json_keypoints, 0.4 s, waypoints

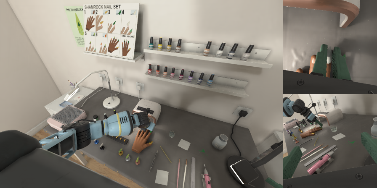R 345 -383 162, 57 82 -7, 82 -57 -9, 110. L 569 129 33, 46 -8 -89, -21 -98 -3, 11. Base. Head 19 38. Camera 113 28 692, 75 26 -61, 32 -95 0
{"right": {"points": [276.7, -481.7, 170.8, 291.9, -346.1, 167.8, 397.9, -420.5, 156.3]}, "left": {"points": [514.0, 138.1, 138.8, 565.5, 113.9, 32.1, 572.2, 144.3, 32.9]}, "base": [0.0, 0.0, 0.000], "head": [0.330, 0.661]}

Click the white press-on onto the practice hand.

{"right": {"points": [276.7, -481.7, 170.7, 291.9, -346.1, 167.7, 397.8, -420.5, 156.2]}, "left": {"points": [514.1, 138.4, 146.8, 565.9, 114.7, 40.1, 572.3, 143.8, 40.9]}, "base": [0.0, 0.2, 0.000], "head": [0.328, 0.662]}
